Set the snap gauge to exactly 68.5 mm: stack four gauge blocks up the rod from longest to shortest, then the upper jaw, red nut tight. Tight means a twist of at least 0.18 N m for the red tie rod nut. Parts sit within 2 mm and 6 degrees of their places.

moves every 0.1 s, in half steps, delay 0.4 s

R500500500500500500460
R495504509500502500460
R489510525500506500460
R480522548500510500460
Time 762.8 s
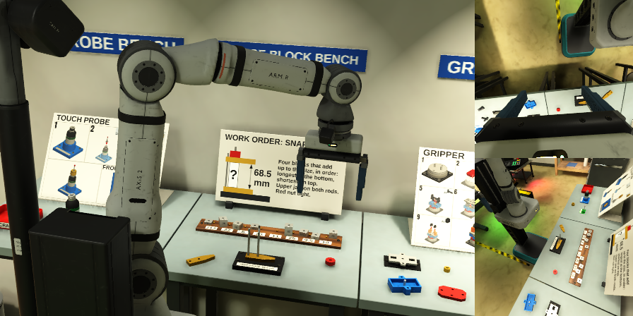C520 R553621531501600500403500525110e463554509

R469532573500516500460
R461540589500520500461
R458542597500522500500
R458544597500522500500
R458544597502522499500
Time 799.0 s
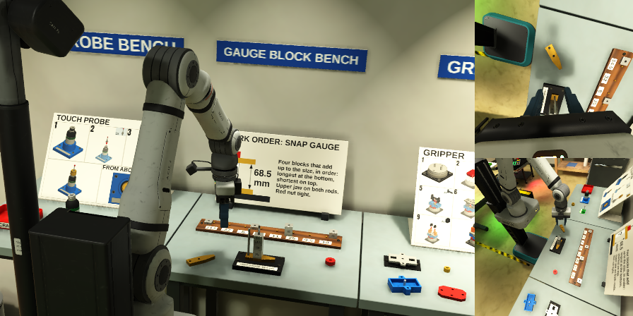C520 R495679611500600501489499599042e470561543

R491566500501474502500
R498542501502484499500
R499518498
hold
hold
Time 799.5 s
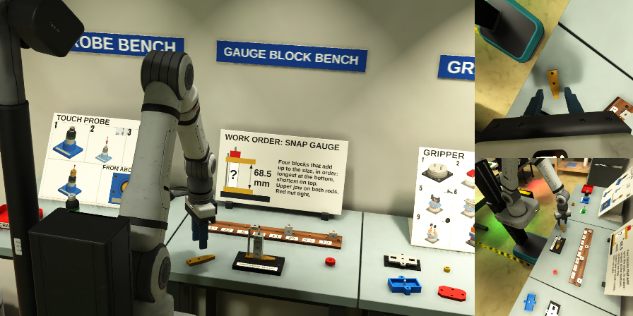C520 R481697611500600500456500590042e467565553

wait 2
R500506500500500500493
R500516500
R500528500
R500534500
R499530498
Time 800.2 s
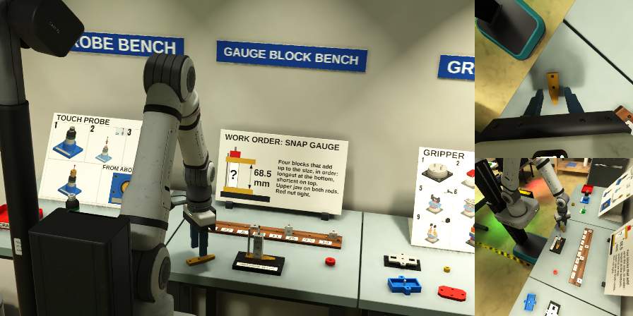C520 R481701611500600501452499588042e467567557

R500520500
hold
R500502500
hold
R500500500500500500465
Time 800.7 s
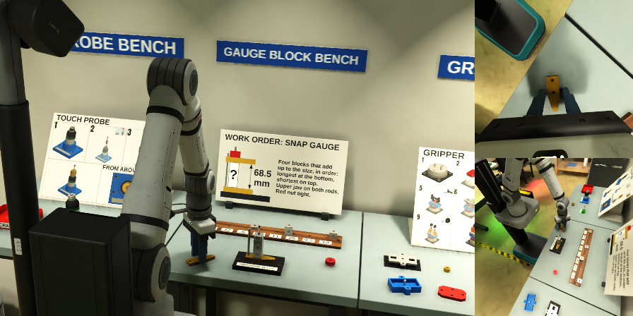C520 R481708611500600501452500588035e469571562

hold
hold
hold
hold
hold
hold
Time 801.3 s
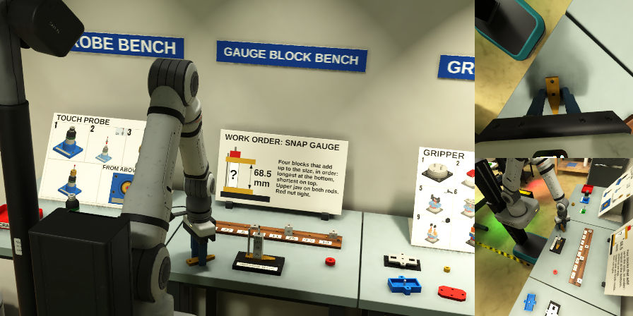C520 R480709611500600501452500588032e469571563

hold
R500484500
R500466500500502500500
R504436500500512500500
R513414499500524500500
R528404499500534500500
R547410497498540501500
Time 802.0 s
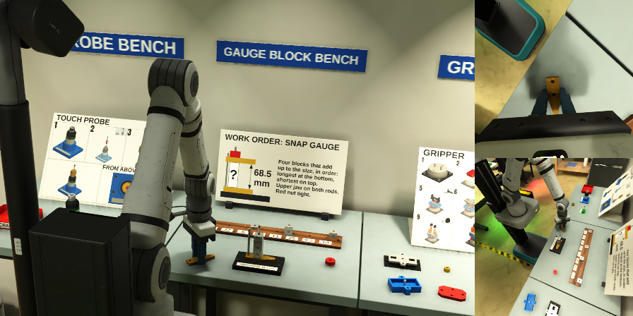C520 R481708611500600501452500588024e469571562

R568422501498540501500
R581434501500540500500
R591452499500538500500
R600468498500538500500
R602486499499538498500
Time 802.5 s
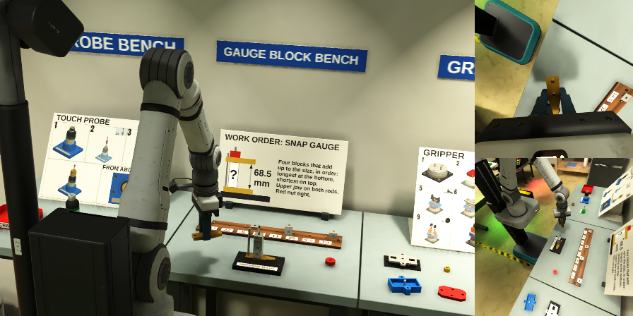C520 R486687611500600501473499596024e468563548

R596496499499534498500
R572502499499526498500
R548502499500516500500
R522502499502508499500
R506500499
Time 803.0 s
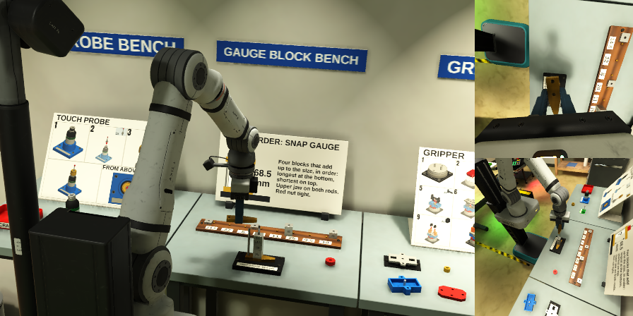C520 R510676610499600501508499600024e475563544

R500498500499500498500
hold
hold
R500506500
R499512498
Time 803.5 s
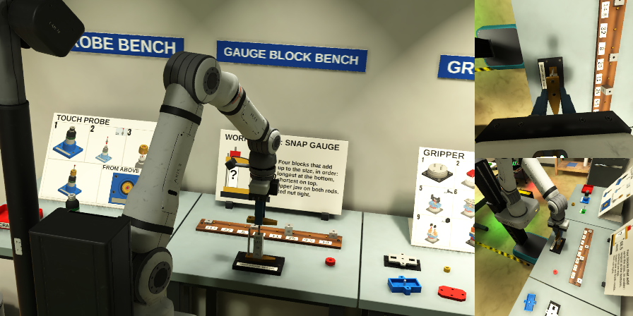C520 R522677610500600501522499598024e480565546

R498516501
R498518501
R499518498
R499518498
R500516500
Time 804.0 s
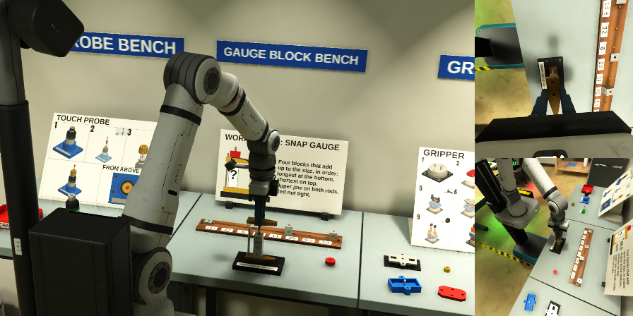C520 R522678610500600500522500598024e481565546

R500512500
R500506500
hold
hold
R500504500
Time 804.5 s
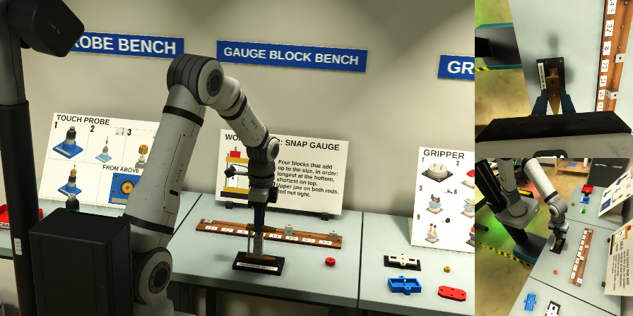C520 R521683610500600500522500598024e482566549

R500510500
R500512500
R500510500500500500519
R500506500
hold
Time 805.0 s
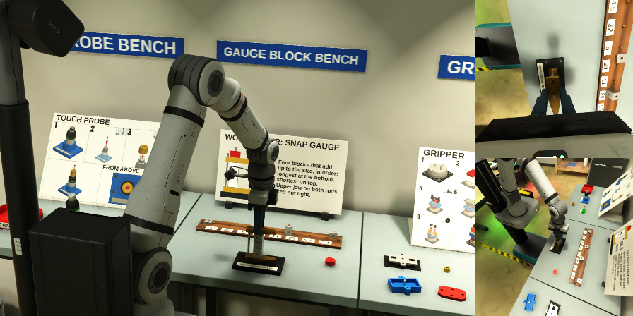C520 R521684610500600500522500598024e482567549

hold
hold
hold
hold
hold
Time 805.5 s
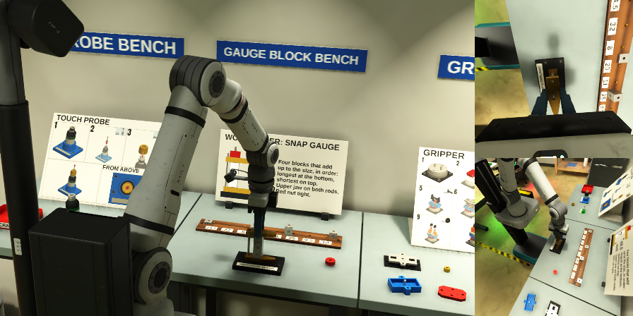C520 R521686610500600501522499598024e483567550

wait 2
R500484500500500500503
R502466499500498500500
R515446500500490500500
R533440501500476500500
R564466502500450500500
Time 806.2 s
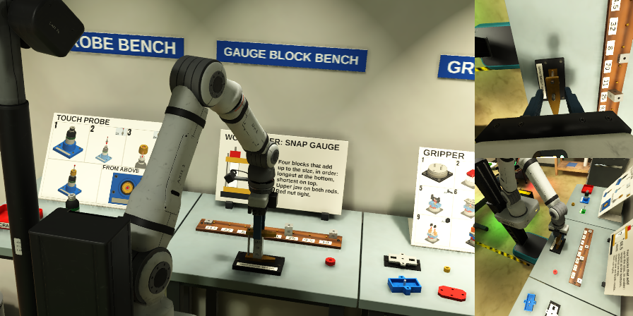C520 R521686610500600500522500598043e483567550

R590502502500428500500
R606524503498416501500
R608526503500414500500
R606524503500414500500
R606526502500414500500
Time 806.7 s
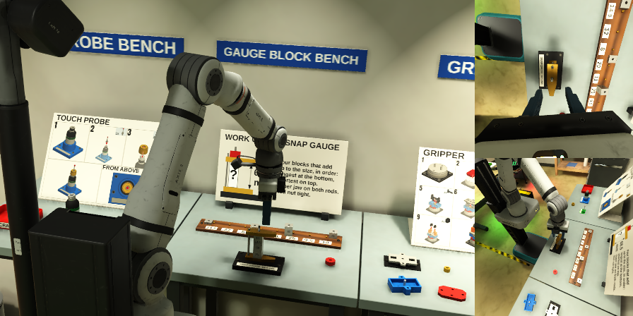C520 R528675610500600501503499600046e483566547

R600538504500410500500
R589550503502408499500
R566564501502410499500
R544572500501416497500
R522562501501436497500
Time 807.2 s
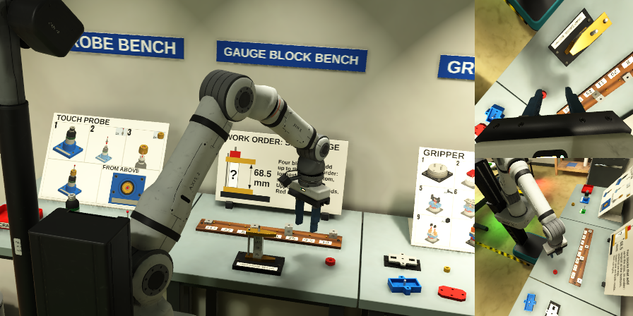C520 R556681611499600500432499574046e500577553

R509542500502460499500
R502520499502482499500
hold
hold
R498498501500500500500
